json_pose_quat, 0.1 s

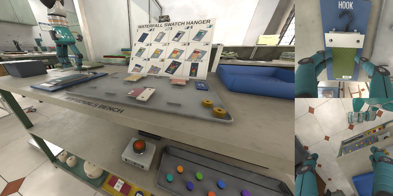R 287 -240 256, 0 -1 -100, 0 100 -1, 126, tips 0 -75 146, 12 74 147, -12 74 147. L 282 620 63, 0 -1 -100, 34 -94 1, 53, tips 0 35 145, 12 -35 147, -12 -35 147. Base. Camera 161 61 138, 66 60 -45, 67 -74 0
{"right": {"position": [0.287, -0.240, 0.256], "rotation": [0.002, -0.001, -1.000, 0.005], "gripper": 0.126, "thumb": [0.000, -0.075, 0.146], "index": [0.012, 0.074, 0.147], "middle": [-0.012, 0.074, 0.147]}, "left": {"position": [0.282, 0.620, 0.063], "rotation": [0.004, 0.985, 0.175, 0.001], "gripper": 0.053, "thumb": [0.000, 0.035, 0.145], "index": [0.012, -0.035, 0.147], "middle": [-0.012, -0.035, 0.147]}, "base": [0.000, 0.000, 0.000]}

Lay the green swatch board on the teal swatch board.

{"right": {"position": [0.286, -0.240, 0.256]}, "left": {"position": [0.282, 0.620, 0.058], "rotation": [0.003, 0.985, 0.174, 0.002], "gripper": 0.038, "thumb": [0.000, 0.018, 0.142], "index": [0.012, -0.022, 0.144], "middle": [-0.012, -0.022, 0.145]}}
